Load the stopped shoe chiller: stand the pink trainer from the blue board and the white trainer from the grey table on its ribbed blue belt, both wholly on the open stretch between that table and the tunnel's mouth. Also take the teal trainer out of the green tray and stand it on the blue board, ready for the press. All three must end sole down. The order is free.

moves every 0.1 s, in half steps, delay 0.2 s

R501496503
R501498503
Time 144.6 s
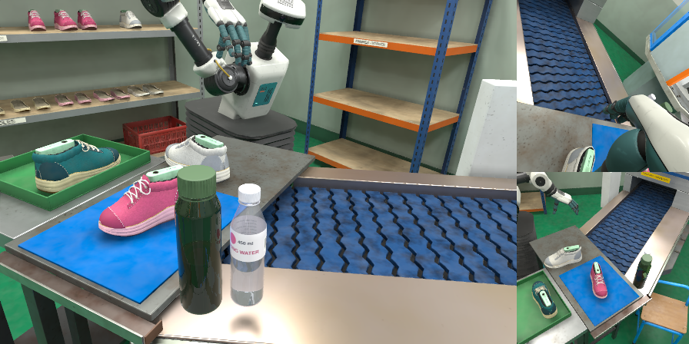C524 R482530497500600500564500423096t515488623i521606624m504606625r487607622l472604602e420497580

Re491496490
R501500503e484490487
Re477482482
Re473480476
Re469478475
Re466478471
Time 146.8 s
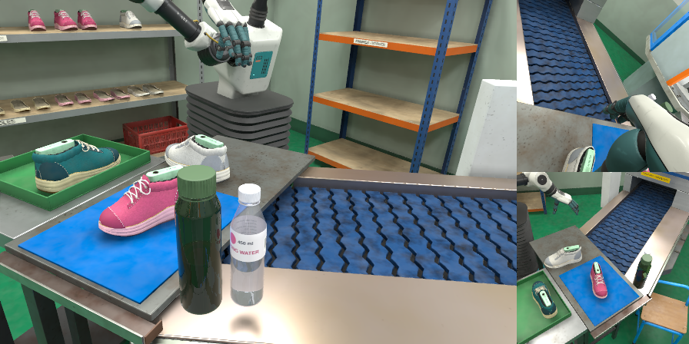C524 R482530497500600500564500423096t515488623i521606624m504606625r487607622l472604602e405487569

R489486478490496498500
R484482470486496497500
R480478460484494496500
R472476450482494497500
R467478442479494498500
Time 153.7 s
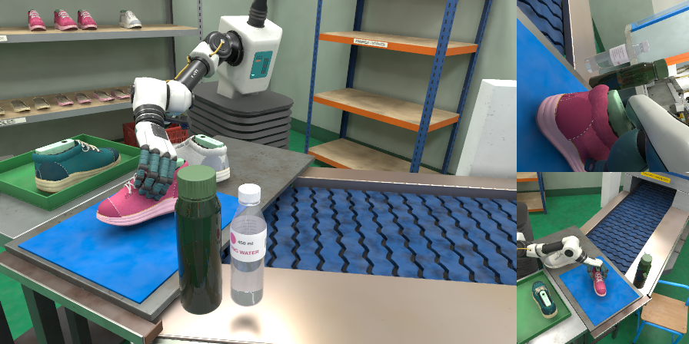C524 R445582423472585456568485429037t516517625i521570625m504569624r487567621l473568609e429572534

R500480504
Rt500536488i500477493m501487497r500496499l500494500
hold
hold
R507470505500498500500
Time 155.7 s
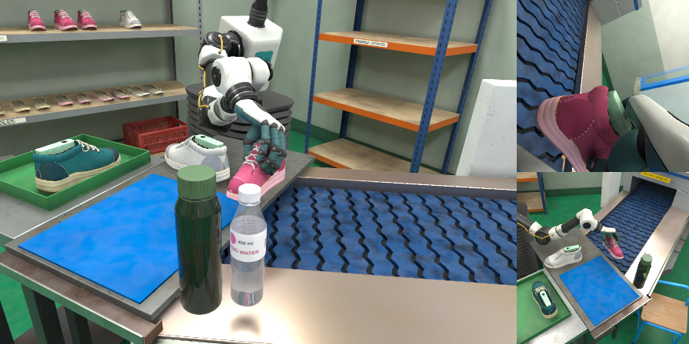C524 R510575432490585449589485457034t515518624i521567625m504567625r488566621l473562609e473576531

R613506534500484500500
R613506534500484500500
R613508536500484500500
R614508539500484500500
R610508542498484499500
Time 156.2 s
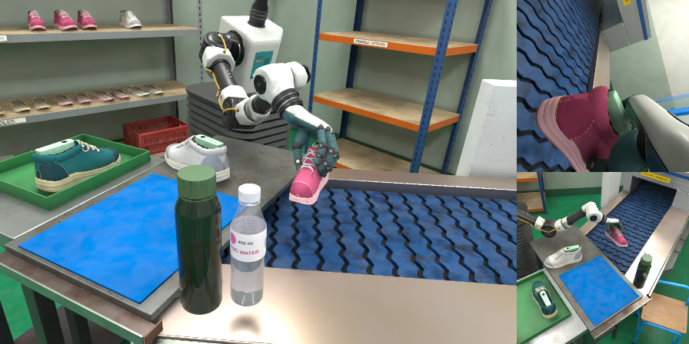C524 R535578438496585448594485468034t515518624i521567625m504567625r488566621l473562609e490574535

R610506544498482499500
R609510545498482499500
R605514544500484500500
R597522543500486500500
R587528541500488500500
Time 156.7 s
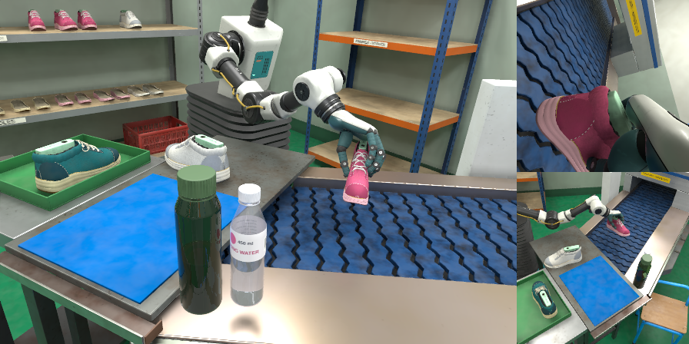C524 R562582447504585448597485482034t515518624i521567625m504567625r488566621l473562609e505570542

R574536536498490499500
R559542530498492499500
R543546521501494498500
R532546517501496498500
R519540512
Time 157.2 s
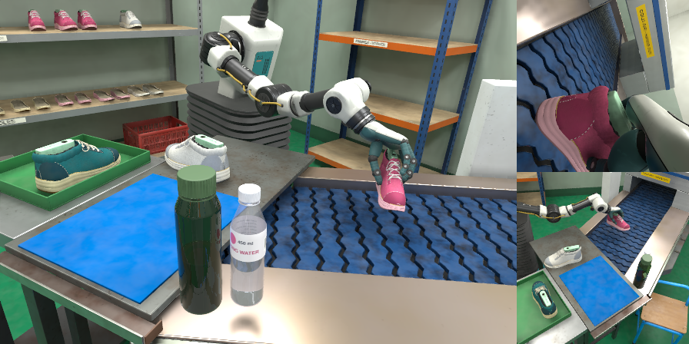C524 R581592455508585448598485491034t515518624i521567625m504567625r488566621l473562609e512567546

R511534511
R506526507
R504520506t500528493i499484496m500491498r500498500
Rt500510499i500495499m500497500r500499500
R498498506t500499500i500501500m500501500r500501500l500501500
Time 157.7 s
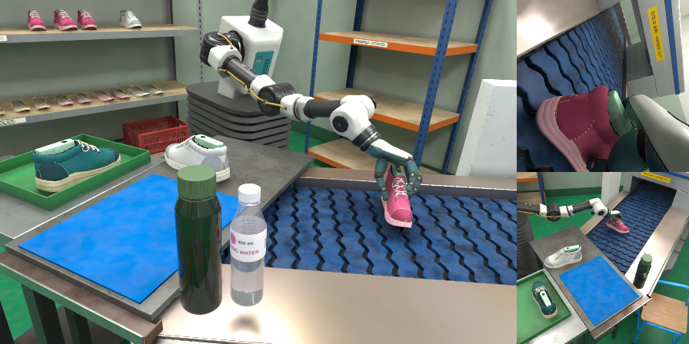C524 R586603456509585449598484492034t515518624i521567626m504567625r488566621l473562609e514566547

Rt500497499i500503499m500503499r500503500l500504500
Rt500496499i500505499m500505499r500506500l500506500
Rt500488499i500517499m500517499r500516500l500520501
Ri500518500m500517500r500516500l500521500
Rt500494500i500512500m500512500r500513500
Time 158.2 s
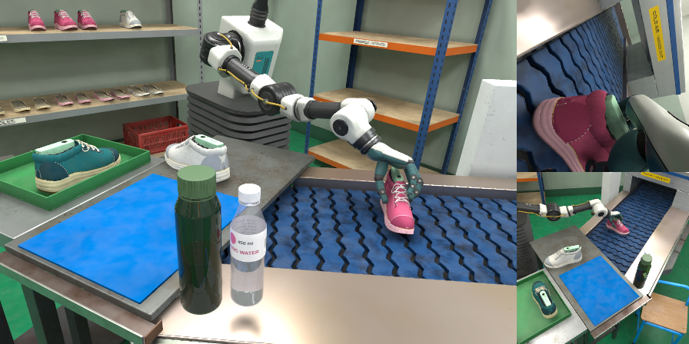C524 R586603456509585449598484492048t515512624i521575625m504574625r488573621l472570610e514566547

Rt500500501l501507499
Ri500499500l500504499
Rr500501500
Rt500501500
hold
hold
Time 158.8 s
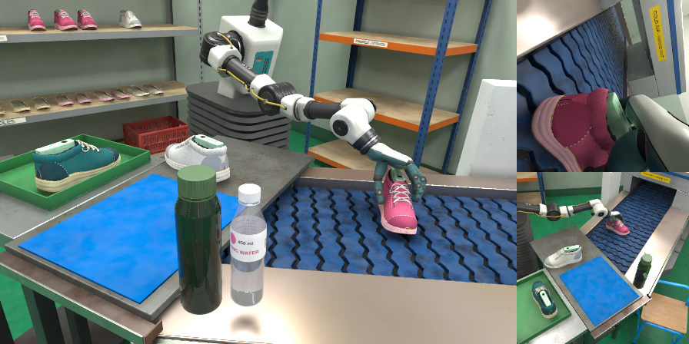C524 R586603456509585449598484492065t515507625i521586625m504586625r488587621l473589609e514566547

R499470513t500491500i500509500m500509500r500509500l500508497
R502444522
R504412534
R497400540
R469394541501494503500
R436400541505486504500
R402416536507478505500
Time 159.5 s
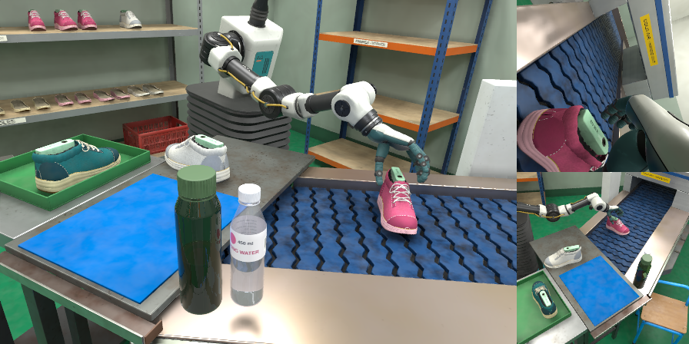C524 R586588462510585449598484492082t515498625i521595625m504595625r488595621l472596606e514570550

R382438533510474506500
R370456528510472506500
R365464526510472508500
R363470525512472509500
R365474526512472507500
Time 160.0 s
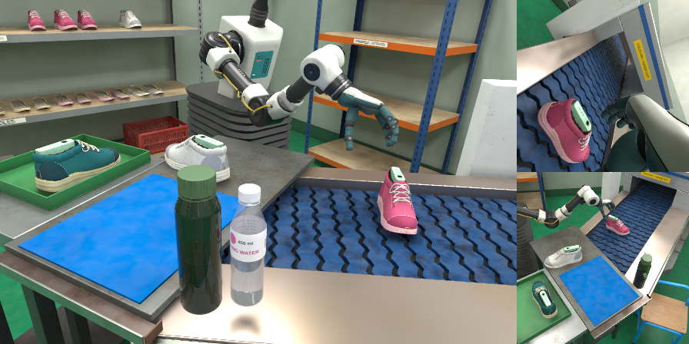C524 R557571471516589456599489512083t515498625i521595625m504595625r488595621l473596606e499578542

R363476525512470507500
R360480526510470506500
R361482524512470507500
R360486526512470507500
R363488525512470507500
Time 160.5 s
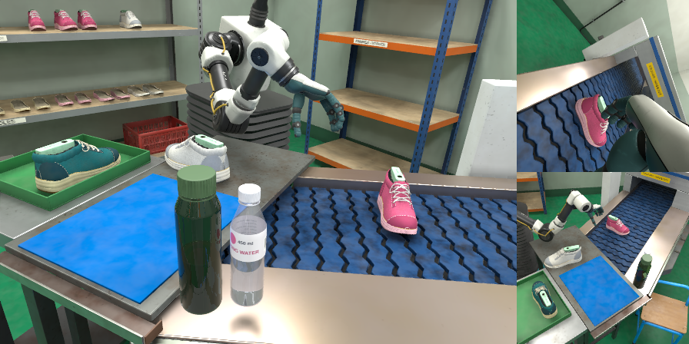C524 R528567477519592466594492532083t515498625i521595625m504595625r488595621l473596606e467578531

R362492527510470506500
R360496526512472507500
R360498526513472505500
R363500525513472505500
R363502525511470504500
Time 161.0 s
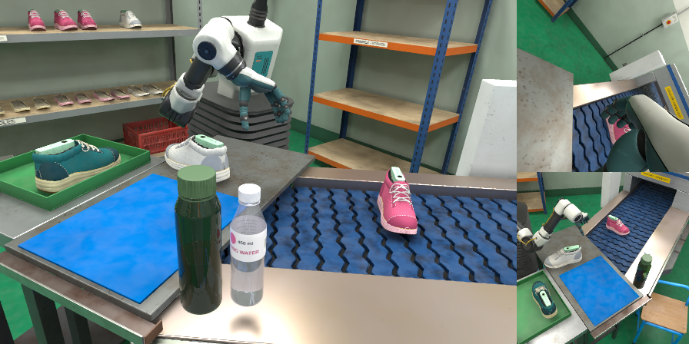C524 R495566483520596479584494554083t515498625i521595625m504595625r488595621l473596606e430567531

R372504524509472506500
R383506522509476506500
R402506519509480504500
R422506516507484503500
R455502510
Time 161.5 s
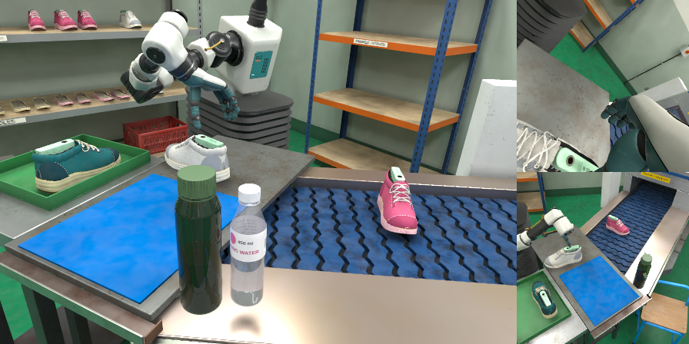C524 R465568489519598491570493571083t515498625i521595625m504595625r488595621l473596606e409551539

hold
hold
R500498504
hold
hold
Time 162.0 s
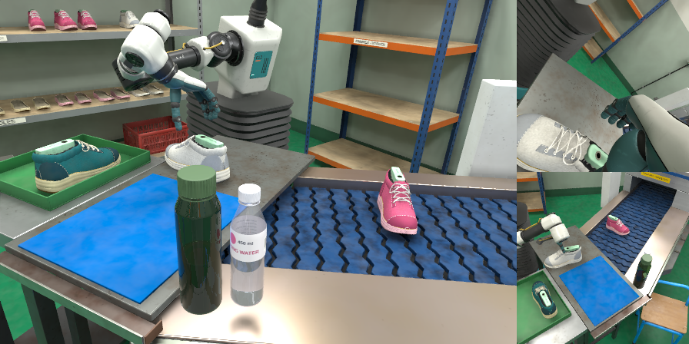C524 R457569490519598494567492574083t515498625i521595625m504595625r488595621l473596606e406548541

hold
R503522503t500510500i500494500m500495500r500494500l500492503
R507548503
R510570502t500504500i500494500m500495500r500494500
R509572499t500502499i500496500m500495500r500496500l500498501
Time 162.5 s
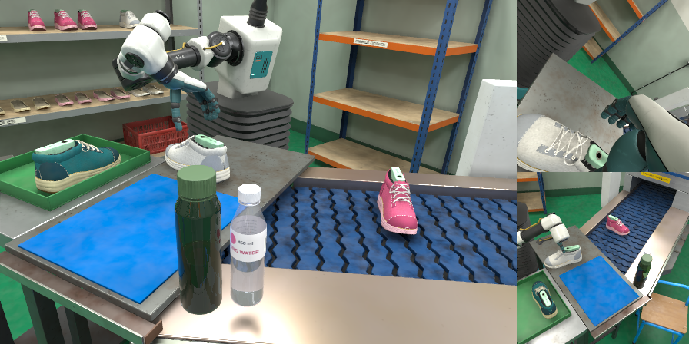C524 R458572490518598494567492574075t515502625i521592625m504593625r488592621l472593608e404547542

R507568499t501506500i500495500m500498500
R507556499t500502500i500498500m500497500
R504542500t500509500i500494500m500497500
R504528501t500498500i500501500m500499500
R501514503
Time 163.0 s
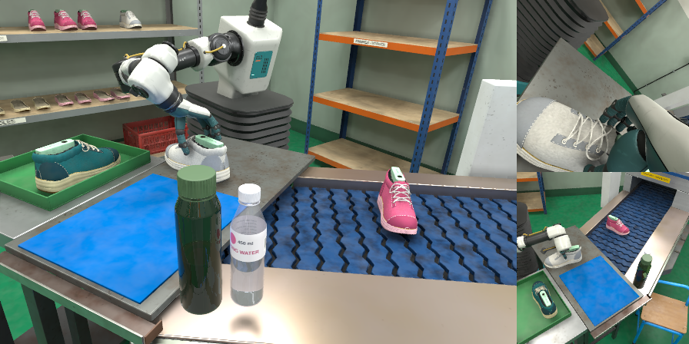C524 R460589489518598495567492574063t515508625i521585625m504587625r488587621l472589609e405552543

R502506505i500503500
hold
Rt501500500i500494500m500495500r500495500l500495500
Rt500501500
Rt500501500m500495500r500495500l500496500
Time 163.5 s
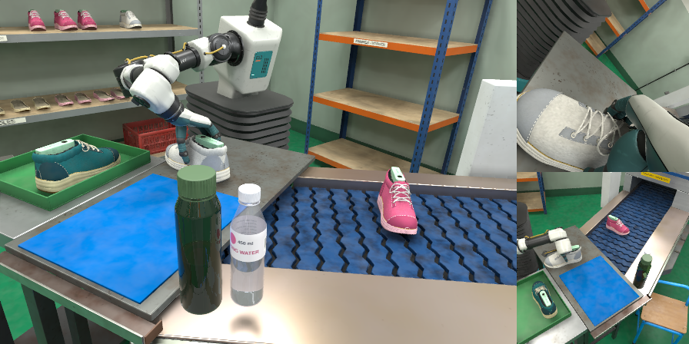C524 R460592489518598494567492574066t515505624i521586625m504587625r488587621l472589609e405553543

Ri500499500m500495500r500495500l500496500
Rm500495500r500495500l500496500
Rt500502500m499500500r500495500l500495500
Rt501516500i499492500m500498500
Rt502530497i499486499m500494499r500497500
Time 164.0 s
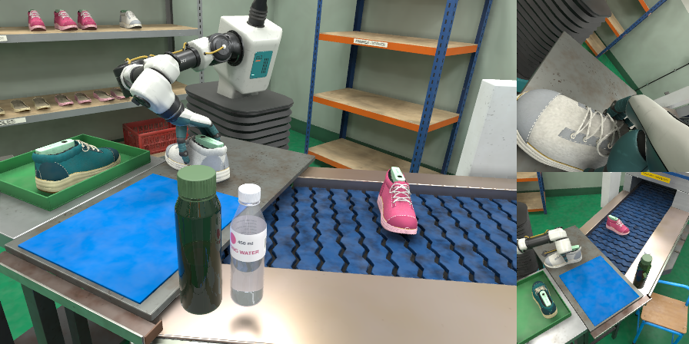C524 R460592489518598494567492574062t515504624i521582625m504580626r488578621l472580609e405553543

Rt503539493i499481497m501490498r500496500
Rr500495499
R502494505t503538492i500479496m500488497r500494499l500497500
R502484505m500488497
R502472505i500480496r500494499
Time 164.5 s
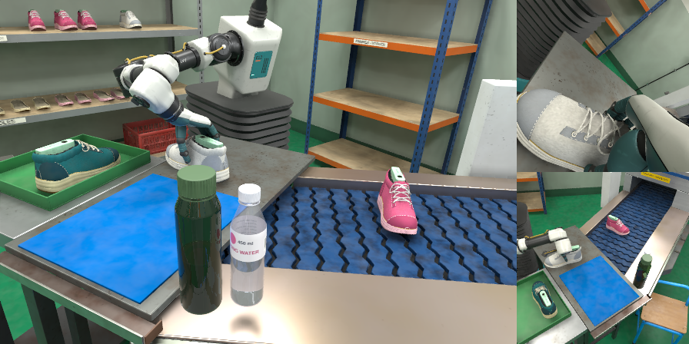C524 R460592489518598494567492574053t515511624i521579625m504579625r488577621l472578609e405553543

R500458504
R499448504
R499438504t501531493i499481496r500495499
R499440504
R498458506t501535490i499476494m500485497r501495499l500493500
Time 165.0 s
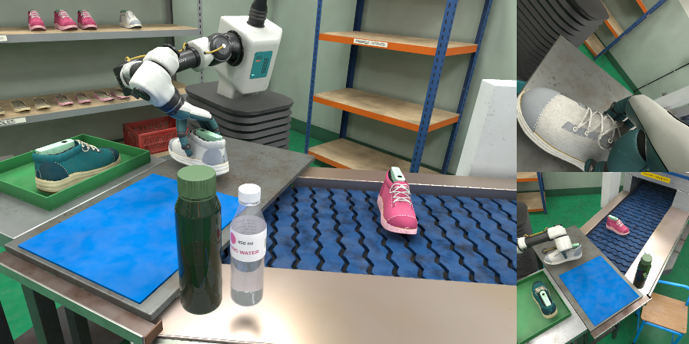C524 R460585489518598494567492574046t516516624i521576625m504576625r487574621l472575609e406552542

hold
hold
Rt500536490r500496500
hold
hold
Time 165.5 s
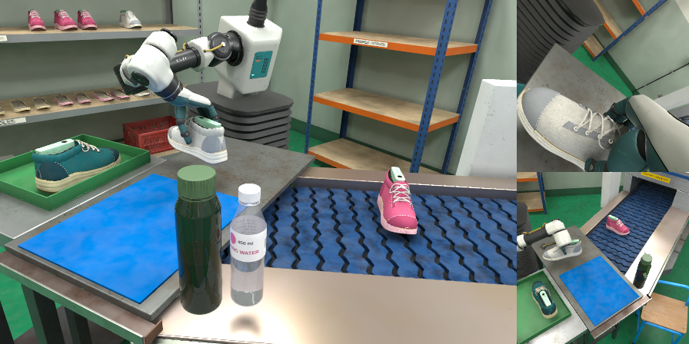C524 R460579489518598494567492574042t516516625i520573625m504573625r488571621l472569609e406551541

hold
R500494504t500536489i500480495r500496499
hold
hold
hold
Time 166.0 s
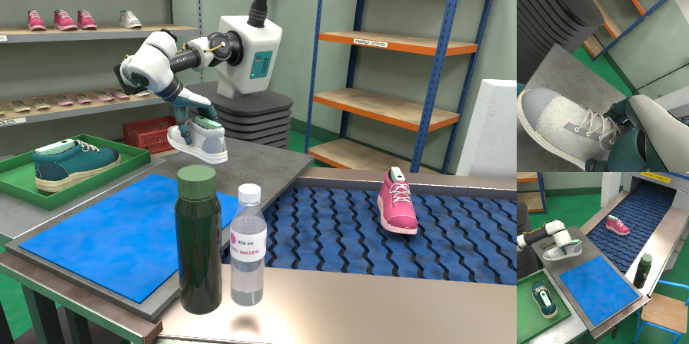C524 R460579489518598495567492574042t515516625i521573625m504572625r488571621l472569609e406551541

R520494497500506500500
R546496488500514500500
R574500476500522500500
R591500467500528500500
R603502463498532499500
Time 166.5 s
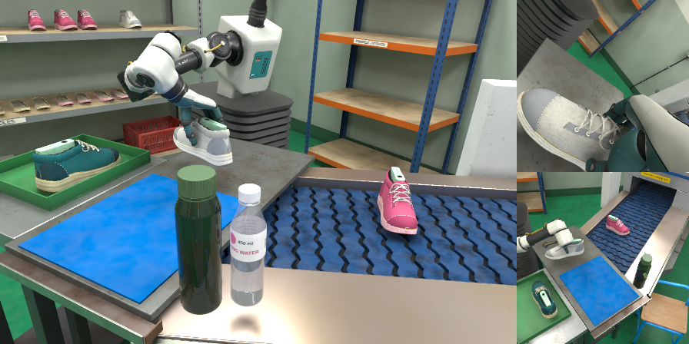C524 R469580485517598493574492567042t515516624i521573625m504572625r488571621l472568609e412559538

R608500461498534499500
R611500460498536499500
R612500461498536499500
R612502461498536499500
R613502459498536499500
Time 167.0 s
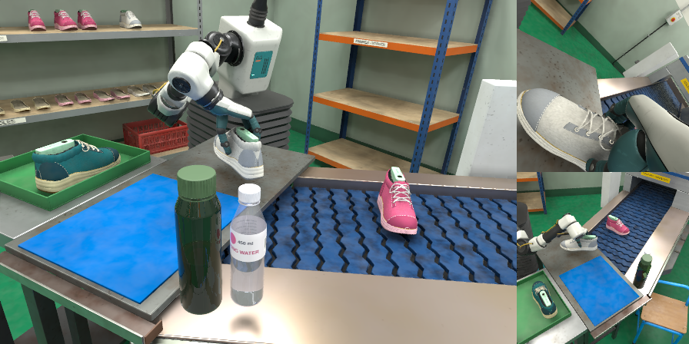C524 R496582475515598489590491543042t515516624i521573625m504572625r488571621l472568609e438573531

R611500458498536499500
R611500460497536501500
R609500459497534501500
R611502460498534499500
R609502457498536499500
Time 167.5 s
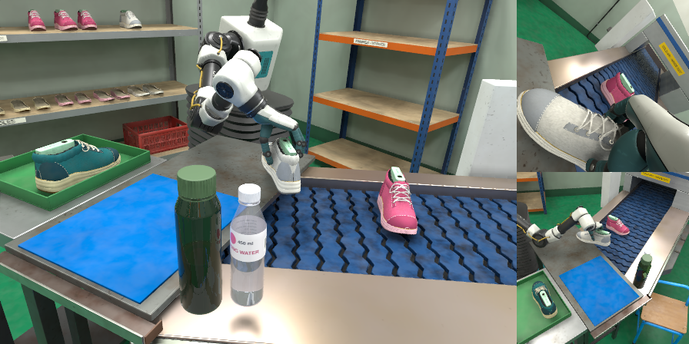C524 R522585464511598485598492515042t515516624i521573625m504572625r488571621l472568609e467576530

R609504459497536501500
R601510463496532500500
R592518468496528500500
R576528472496524499500
R563534476496518499500
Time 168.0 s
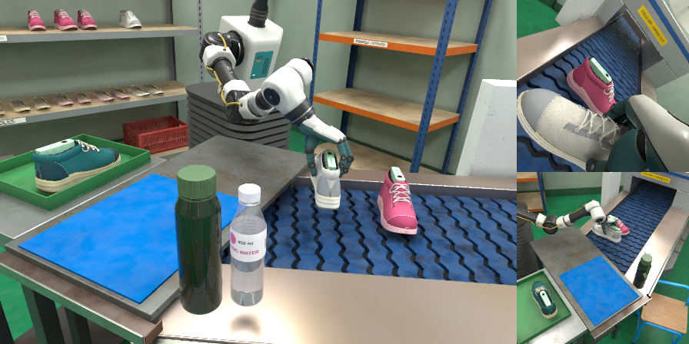C524 R545588455506598483599492491042t515516624i521573625m504572625r488571621l472568609e491568533

R546542482496514499500
R533542487
R520540493497506501500
R510534497
R504526501
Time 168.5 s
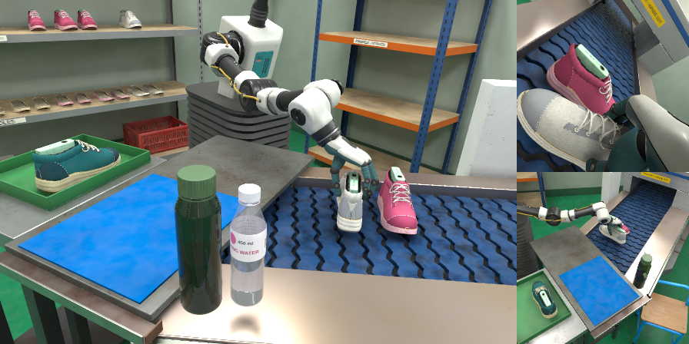C524 R557600449504598482598492480042t515516624i521573625m504572625r488571621l472568609e500559534

R500520504t499527493i500484496m501491497r500497500
R500506504t499509499i500495499m500497499r500499500
Rt500499500i500501500m500501500r500501500l500501500
Rt500498500i500504500m500504500r500504500l500504500
Rt500497499i500505500m500505500r500506500l500506500
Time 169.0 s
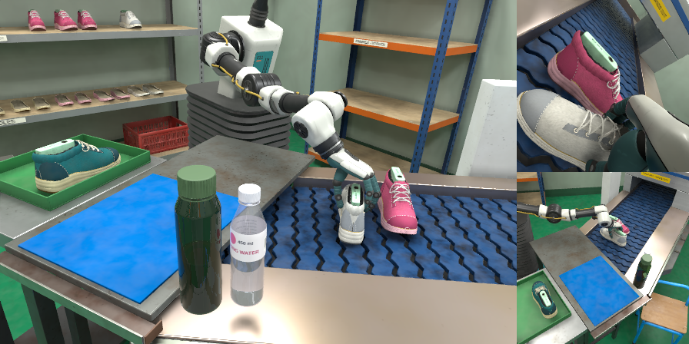C524 R558604449505598481598492480045t515513625i521574625m504573625r488571621l472569609e501556534

Rt500491499i500514500m500513500r500514500l500517500
Ri500512500l501515500
Rt500496500i500507500m500508500
Rt500501501m500502500
Ri500499500l500502500
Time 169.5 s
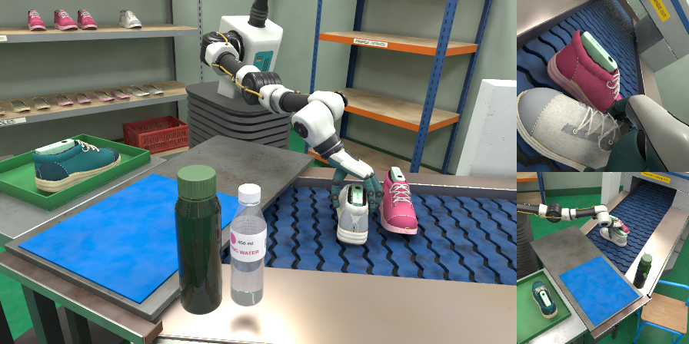C524 R558605449504598481598492480068t515505624i521588626m504587626r487586621l473587609e501556534

Ri500499500
Rt500501500
hold
hold
Rl500501500
hold
R496494509
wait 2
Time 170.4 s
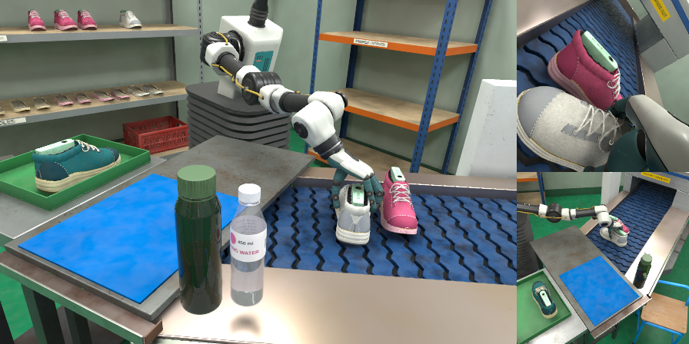C524 R557605449504598481598492480065t515507625i521587626m504587626r487586621l473589609e501556534

hold
Ri500499500
hold
R497480507t500491500i500509500m500509500r500509500l499508497
R497454512i501510500
R499422514i500508500
R497398518i500502500
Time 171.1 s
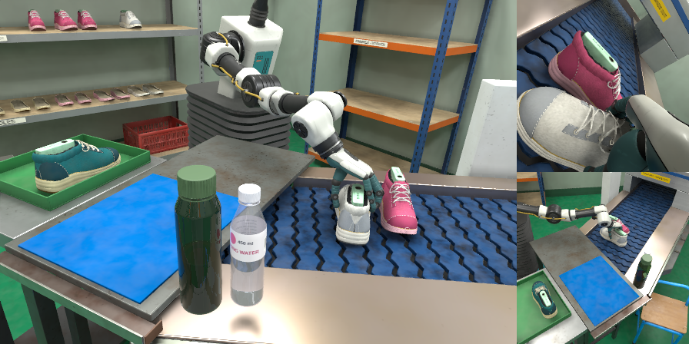C524 R557603449504598481598492480074t515503625i521592626m504591626r487591622l472592608e500559534

R483390517501510498500i500499500r500501500
R457400515503526497500
R431416511508540497500
R411428508509552493500
R396440506509560493500
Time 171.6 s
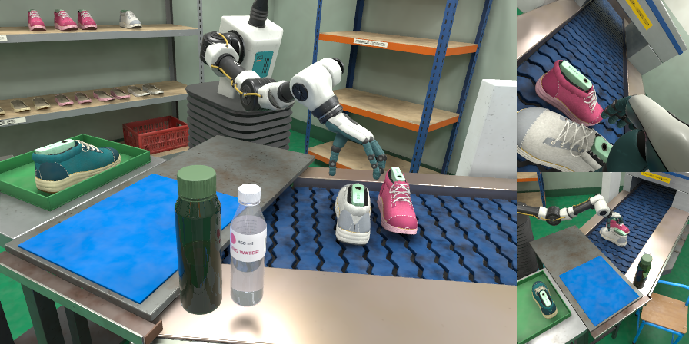C524 R552581452504598482595491470083t515498625i521595626m504596626r487596621l472596607e498564535

R387452507507566492500
R386458504507568492500
R386464504506568491500
R386468504504568491500
R386472504499568491500
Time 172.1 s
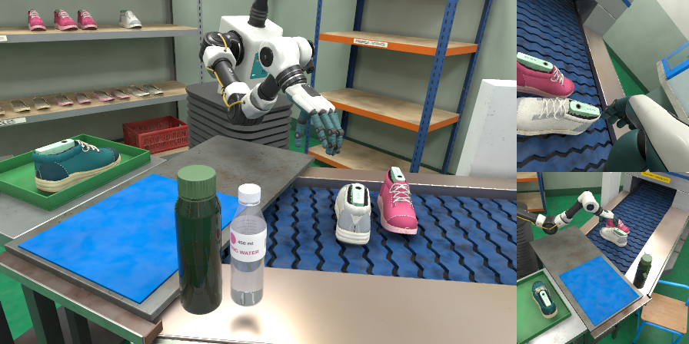C524 R527568454503599486567488427083t515498625i521595626m504596626r487596621l472596607e486574534

R386474504497566490500
R386476504497566490500
R386478504496566490500
R388482505491566490500
R386486506489566489500
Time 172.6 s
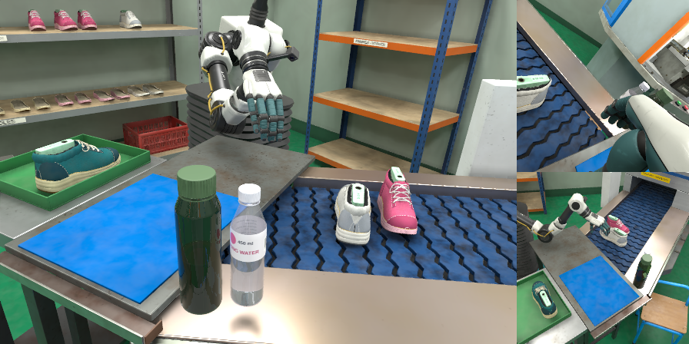C524 R500562454504599483516483403083t515498625i521595626m504596626r487596621l472596607e472580533

R383488507487566489500
R383492507485564488500
R383496507481564488500
R380500508479562487500
R387510509479558487500
